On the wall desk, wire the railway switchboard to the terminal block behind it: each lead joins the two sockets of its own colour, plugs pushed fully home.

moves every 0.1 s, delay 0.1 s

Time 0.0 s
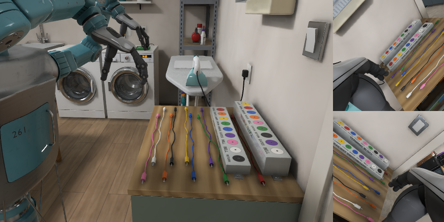C522 R465543417500600500598500479096t515488623i521606624m504606625e425502351 L460535519500600500402500522096t515512623i521394624m504394625e404542555

hold
Rm500498500
Ri498500500m500481499
Ri496500500m500456485
Ri495500500m501444462
Ri496500500m502456456
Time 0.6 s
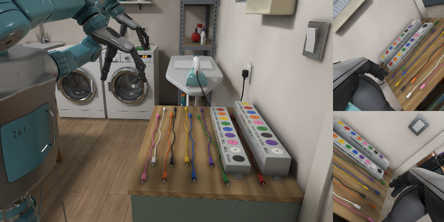C522 R465543417500600500598499479087t515488623i519605624m504575619e425502351 L460535519500600500402500522096t515512623i521394624m504394625e404542555

Rm502480467
Rm501495485
Rm501498493
Rm500500495
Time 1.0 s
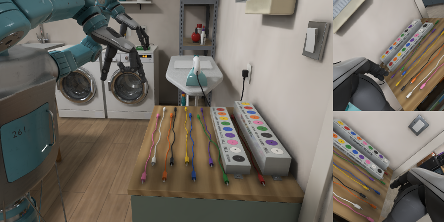C522 R465543417500600500598499479072t515488623i516605624m506544579e425502351 L460535519500600500402500522096t515512623i521394624m504394625e404542555

Rm500500496 Lm500502500
Li498500500m500519499
Li496500500m500544485
Li495500500m501556462
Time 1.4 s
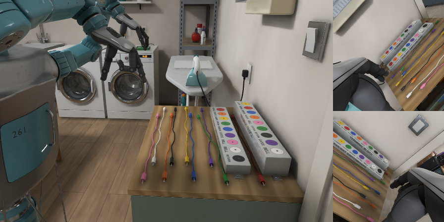C522 R465543417500600500598499479072t515488623i516605624m506544574e425502351 L460535519500600500402500522096t515512623i520394624m504404625e404542555

Li496500500m502544456
Lm502520467
Lm501505485
Lm500502493
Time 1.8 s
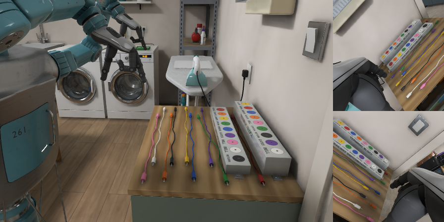C522 R465543417500600500598499479072t515488623i516605624m506544574e425502351 L460535519500600500402500522071t515512623i516395624m506456581e404542555

Lm500500495
Lm500500496 B502503501
B509510504
B517519508
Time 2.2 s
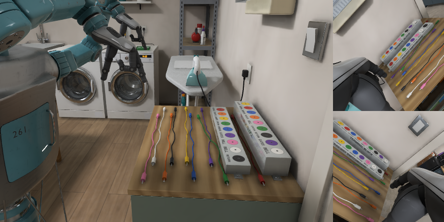C522 R466542418501600500598499479072t515488623i516605624m506544574e426502351 L460534519500600500402500521072t515512623i516395624m506456575e404542556

B525528512
B532536514
B537542516
B539546518
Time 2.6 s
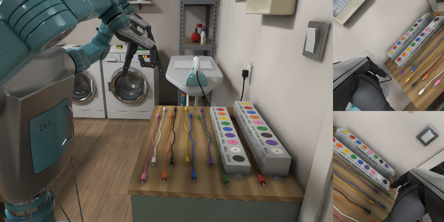C522 R481542433501600500598499483072t515488623i516605624m506544574e441502363 L471535534500600500402500518072t515512623i516395624m506456574e412542566

B540547519
B539545519
B537542517
B532537515
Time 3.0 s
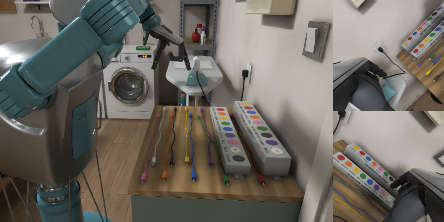C522 R505543460500600500599500489072t515488623i516605624m506544574e471502390 L488535560500600500401500511072t515512623i516395624m506456574e429542591

B526530512
B519521509
B511512505
hold
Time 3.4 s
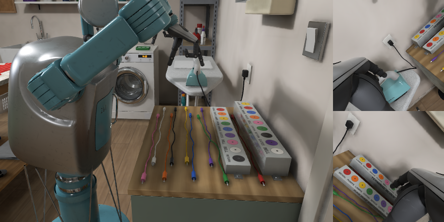C522 R514543472500600500600500492072t515488623i516605624m506544574e482502400 L495535572500600500400500509072t515512623i516395624m506456574e434542600

hold
B500500500
hold
hold
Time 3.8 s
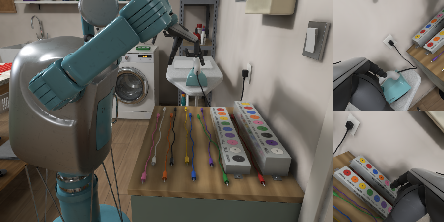C522 R514543472501600500600499492072t515488623i516605624m506544574e483502401 L495535572500600500400500508072t515512623i516395624m506456574e435542601

hold
L500499499500501499500
hold
L501501500500501499500
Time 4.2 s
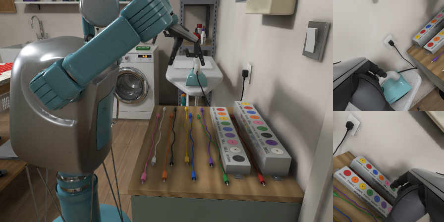C522 R514542472501600500600499492072t515488623i516605624m506544574e484502401 L495535572500600500400500509072t515512623i516395624m506456574e435542601

L500500499500501499500
L500500499500502499500e502502501
L501500499501502498500e502504501
L502500499501502498500e503503501
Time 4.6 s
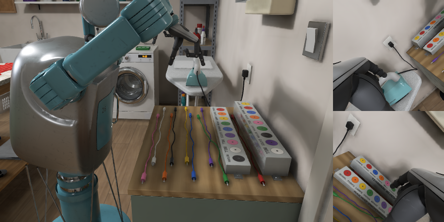C522 R515543472501600500600499492072t515488623i516605624m506544574e484502401 L496535572502600500401502511072t515512623i516395624m506456574e435543601

L501500498500502498500e502503501
L501500498500503498500e500504501
L502501498501503498500e501503501
L502501498501503498500
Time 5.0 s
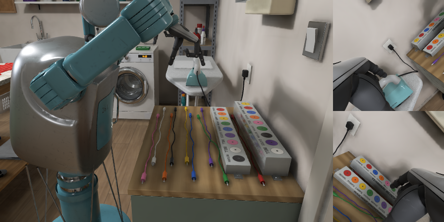C522 R515542472501600500600499492072t515488623i516605624m506544574e484502402 L496535571505600501401505515072t515512623i516395624m506456574e435545601

Re500500499 L503500497501504497500e503504500
L503499497500504497500
Re500500499 L503499496501504497500e504504500
L503500495501504497500e503504500
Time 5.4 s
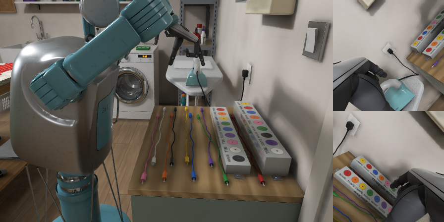C522 R515542472501600500600499492072t515488623i516605624m506544574e484502401 L498535570510600502403509521072t515512623i516395624m506456574e437547601

Re501501500 L503499495501505496500e504505500
L504499495501505496500e504505499
Re501501500 L504498494501505496500e505504500
L504499493502506496500e506504499
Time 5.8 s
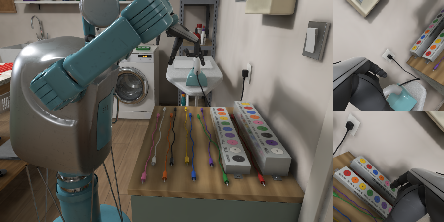C522 R514543472501600500600499492072t515488623i516605624m506544574e484503402 L499535568515599502405514527072t515512623i516395624m506456574e438548601

Re499498500 L504497492502506496500e506503499
L505498492502506496500e506503499
L505496491502506495500e506503499
L505497491502506495500e507503499
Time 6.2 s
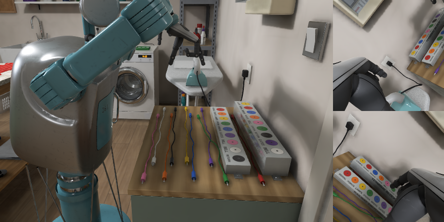C522 R514542472501600500600499492072t515488623i516605624m506544574e484503402 L502533564522597504409519537072t515512623i516395624m506456574e441549601

L506496491501506496500e509501498
L506496493498503497500e508504499
L507496494494500499500e511503498
L510497494491499500500e512505498
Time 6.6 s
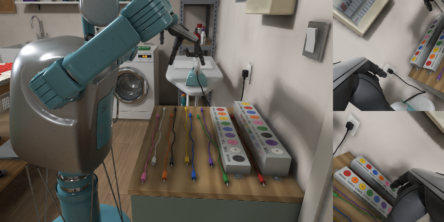C522 R514542472501600500600499492072t515488623i516605624m506544574e484502402 L504532561527596502412524541072t515512623i516395624m506456574e444550600

L511495493490499500500e513503497
L510495492491499501500e514502497
L512493491491498501500e514500497
L517493490488497502500e516500496
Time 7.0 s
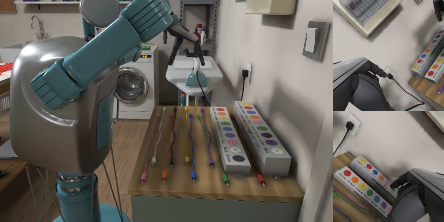C522 R514542472501600500600499492072t515488623i516605624m506544574e484503402 L509529557525596487411528535072t515512623i516395624m506456574e451551599

L521493489485496503500e518501495
L519499485488496505500e519499494
L515506481494498508500e519497494
L511509478499500509500e519496494
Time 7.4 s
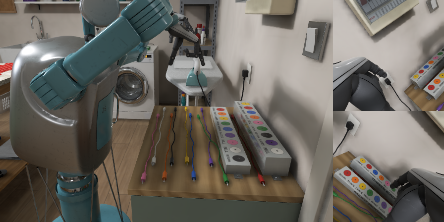C522 R515543472501600500600499492072t515488623i516605624m506544574e484503402 L516528551520594474407527527072t515512623i516395624m506456574e456551597

L509510478501500508500e516492494
L507509479502500507500e516491493
L506507480502499507500e514490494
L506507481503498507500e513488494
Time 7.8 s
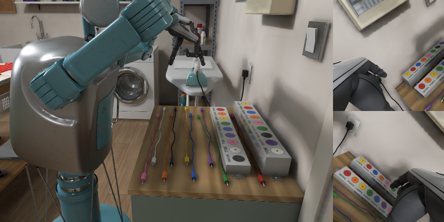C522 R514542472501600500600499492072t515488623i516605624m506544574e484502402 L519532542508597475405515527072t515512623i516395624m506456574e464548594

L505506483504498506500e511486494
L503506485504498506500e510487494
L503505487505497505500e508487495
L503505488505497504500e507487495
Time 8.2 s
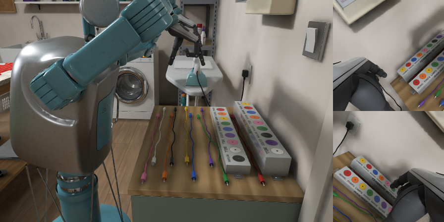C522 R514542472501600500600499492072t515488623i516605624m506544574e484503402 L521535535500598481403504524072t515512623i516395624m506456574e469542592

L502504490505497504500e506486495
L502504492505497504500e505485495
L502503493505496503500e504487496
L501503495505496502500e503487497
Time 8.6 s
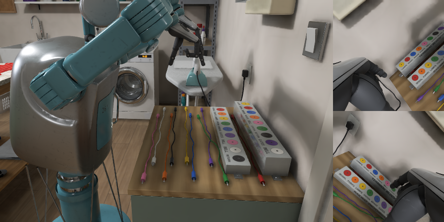C522 R515543472501600500600499492072t515488623i516605624m506544574e484503402 L522537531495599489402497520072t515512623i516395624m506456574e472536589

L501502496505496502500e502489497
Re499498500 L501502497504496501500e501489497
L501501498504497501500
L501501500504497501500e499491498
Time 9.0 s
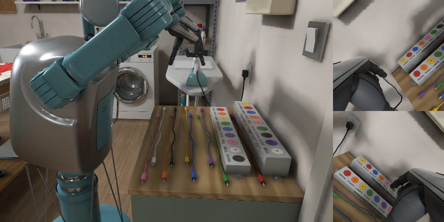C522 R514543472501600500600499492072t515488623i516605624m506544574e483502402 L522538530493600496401493513072t515512623i516395624m506456574e473531588

L501501500503497501500
L500501500502497501500
L500500500502498500500e500496499
L500500500502499500500e498495500
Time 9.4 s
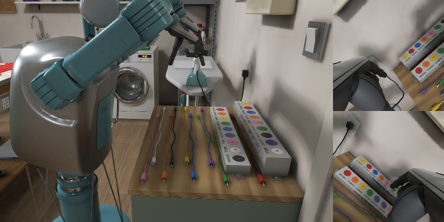C522 R514542472501600500600499492072t515488623i516605624m506544574e483502401 L522538530491600499401491509072t515512623i516395624m506456574e473528586

hold
hold
hold
R507503484t500504501i500494501 L508505489t500496501i500506501
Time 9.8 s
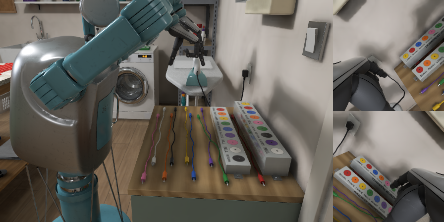C522 R515543472500600500600500492072t515488623i516605624m506544574e483502401 L522538530491600501401491508072t515512623i516395624m506456574e473527586

R515507467500500501500t500505501 L517511477t500495501
R523511453t500504501 L524516467t500496501
R525514448500500502500t500503501 L526518463t500497501
R527516443500500502500 L528521460
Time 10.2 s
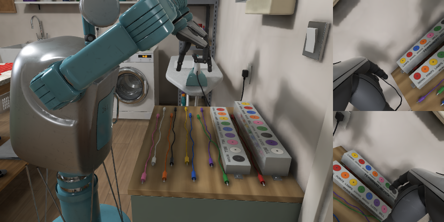C522 R521546457499600500600501492064t515492624i516599625m506544574e484506390 L530543520491600501401491508064t515508624i516401625m506456574e479526581

R529518439500500502500t500502500 L530525458t500498500e527500471
R530522436500500502500 L530530457
R530526435500500502500 L529533458
R529530438 L528537461
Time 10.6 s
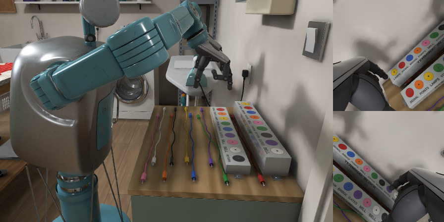C522 R533554431496600500600504492062t515495624i516599625m506544574e481516369 L542555502491600501401491508062t515505625i516401625m506456574e491527568

R528534441500500502500 L526540465
R524538449e487523475 L521542471
R520542457500501501500 L517543477
R515542468500501501500 L511541485e508517488
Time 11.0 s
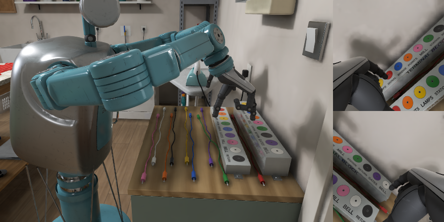C522 R544570407493600501599507492062t515494624i516599625m506544574e475528355 L552572487491600501401491508062t515506624i516401625m506456574e500533556

R510540479500500501500 L507536491e504514494
R505532489 L503528495
R502523496 L501520498499499500500
R500513499 L500511500
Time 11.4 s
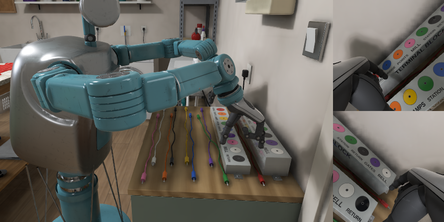C522 R548585399492600501599508492062t515494624i516599625m506544574e473536351 L554586483491600501401491508062t515506624i516401625m506456574e503540552

R500504500500500501500 L500503501500500500500
hold
R500499500500500500500
R500501500
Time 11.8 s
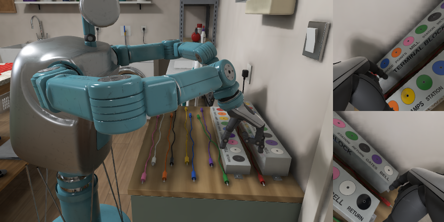C522 R548587399491600501599509492062t515494624i516599625m506544574e473537351 L554588484491600500401491508062t515506624i516401625m506456574e503542552

R500507500
R500514499
R500518499
R500519499
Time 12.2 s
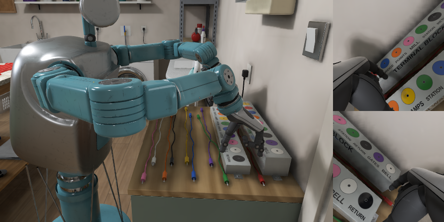C522 R548591399491600501599509492062t515494624i516599625m506544574e473538350 L554588484491600500401491508062t515506624i516401625m506456574e503542552

R500521499
R499522499
R500518499
R500512497
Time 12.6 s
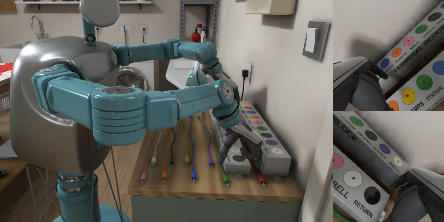C522 R548601398491600501599509492062t515494624i516599625m506544574e473543350 L554588484491600500401491508062t515506624i516401625m506456574e503542552

R499506488
R498502480
R498500477 L500500499
R499500480
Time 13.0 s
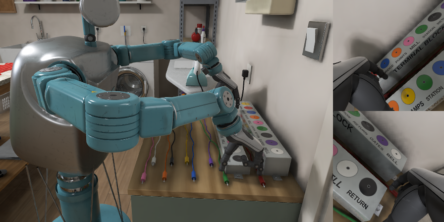C522 R547602392491600501599509492062t515494624i516599625m506544574e471544348 L554587484491600500401491508062t515506624i516401625m506456574e503542552

R500500488
hold
hold
hold
R507496493491500498500t500506500i500492500
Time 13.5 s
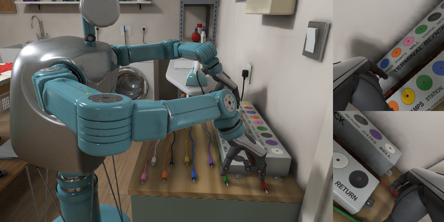C522 R547602388491600501599509492062t515494624i516599625m506544574e468544346 L554588483491600500401491508062t515506624i516401625m506456574e503542552

R515493485481500496500t500510499i500486494
R521495479473500494500t500512494i500486491
R523500476470500493500t500512488i500487484e521493520
R519505480473500494500t500512484i500490487
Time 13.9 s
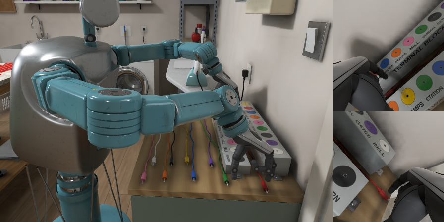C522 R552601382496597477600502491046t516504623i516585620m506544574e473542350 L554588483491600501401491508062t515506624i516401625m506456574e503542552

R514507487479500496500t501510487i501490492
R507506493488500498500t501512492i501490497
Rt501510497i501489500
R500500500499500499500t501511499i501495500
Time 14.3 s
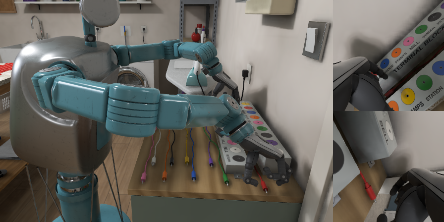C522 R559602374501586449599494492026t516518607i516573608m506544574e479542356 L555588483491600501401491508062t515506624i516401625m506456574e503542552

Rt501508500i501495500
Rt500501499i501495498m500500499
Rt499494500i500498500m500499500
Rt500498500m500500501
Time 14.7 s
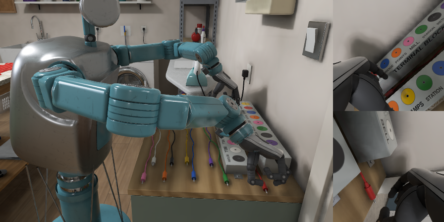C522 R559602374502585448599493492011t517528607i518565608m506544574e479542356 L555588483491600500401491508062t515506624i516401625m506456574e503542552

Rt500502500m500500501
hold
Rt500503499i500497499
Rt501510496i502489495m500500497
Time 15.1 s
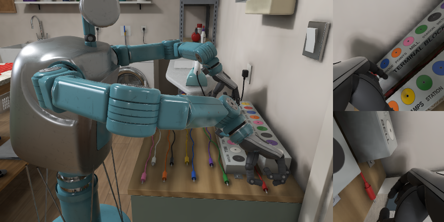C522 R559602374502585448599493492012t517527606i518565608m506543575e479542356 L554588483491600500401491508062t515506624i516401625m506456574e503542552

Rt500501500i500500499m500500499
Rt500500501i499503501m500500501
Rm500500502
R500502502
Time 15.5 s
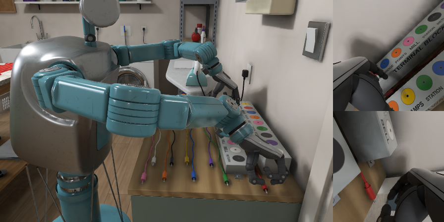C522 R559602374502585448599493492007t517531605i518562606m506543573e479542356 L554588483491600500401491508062t515506624i516401625m506456574e503542552

R503508513i500501500
R506515522
R505517518
R502514507
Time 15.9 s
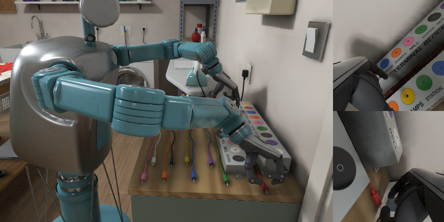C522 R560606379502585448599493492010t517529606i518565608m506543575e482544360 L554588483491600501401491508062t515506624i516401625m506456574e503542552

R500509500
R500505499
hold
hold
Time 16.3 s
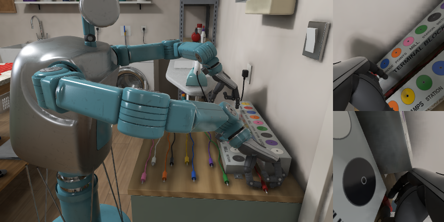C522 R561609381502585448599492492010t517530606i518565607m506543575e483546361 L554587483491600500401491508062t515506624i516401625m506456574e503542552

hold
Rt501504500i500495500
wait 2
Rt501503501i500495500
hold
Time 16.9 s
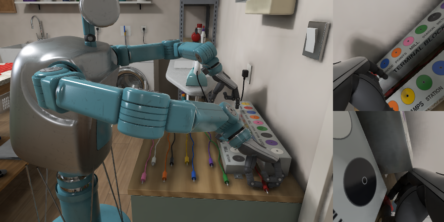C522 R561609381502585448599493492004t516533606i518561608m506543575e483546361 L554588483491600500401491508062t515506624i516401625m506456574e503542552

Ri500495500
R500502499500501501500t501498500i500499500
Rt502501499i501497499m500500499
Rt502504497i501496497m500500497
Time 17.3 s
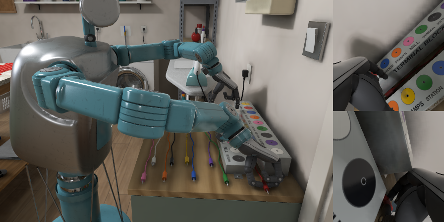C522 R561609381502585448599493492002t517534606i518558608m506543575e484546361 L554588483491600500401491508062t515506624i516401625m506456574e503542552

Rt501506497i501494497
Ri501495497m500500497
R500502500t501506498i501493497m500500497
Rm500500497
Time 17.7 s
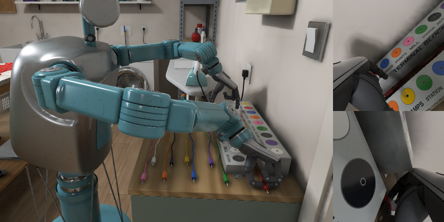C522 R561609381501585448599493491001t517534605i519558607m506543572e484546362 L554588483491600500401491508062t515506624i516401625m506456574e503542552

Rm500500497
R500501500 L501504501
R500498500m500500497 L500511502
R500490504 L500517503
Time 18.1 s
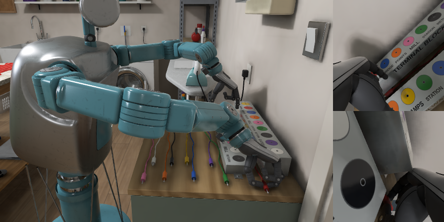C522 R561609381501585448599493491001t517534606i518557608m506543568e484546362 L555589484491600500401491508062t515506624i516401625m506456574e503543552

R500477510t500505497i501494497m500500497 L500518503
R500469520t500503498i501496498m500500497 L500519502
R500467529501499500500t500502499i501497499m500501498 L500522501
R499472536503499500500 L500521501
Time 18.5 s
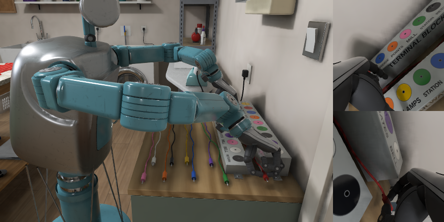C522 R561601385501585448599493491001t517534606i518557608m507544565e485542363 L554596485491600501401491508062t515506624i516401625m506456574e503546553

R497477543507499500500m500501501 L500515502
R494483546511500499500 L501509507
R491488547513500499500 L501504516e495498512
R490494544514499499500 L502501525
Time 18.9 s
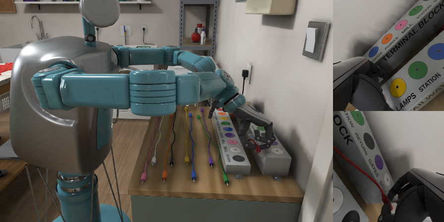C522 R560591403503590457599493492002t517534606i519557608m506545565e488538370 L555602486491600501401491508062t515506624i516401625m506456574e502550554

R489498540514498499500 L502499531
R489501534513499499500 L502500534
R490502527511499499500 L502500536
R493502517507499500500 L502500537
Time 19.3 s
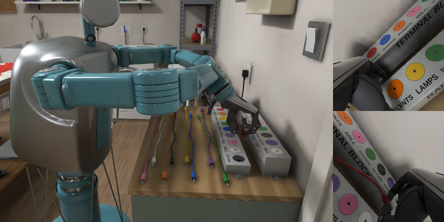C522 R555590421505597475599493492002t517534606i519557608m506545565e490538372 L556603498491600500401491508062t515506624i516401625m506456574e498549563

R497501507503500500500 L503500536
R499500502501500500500 L503500534e485497520
R500500500 L502500531e486496517
L501500526
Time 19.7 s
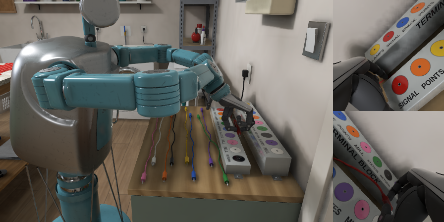C522 R554591426506598482599493492002t517534606i519557608m506545565e490539373 L557603514491600500401491508062t515506624i516401625m506456574e491549573

L501500519
L501500512
hold
hold
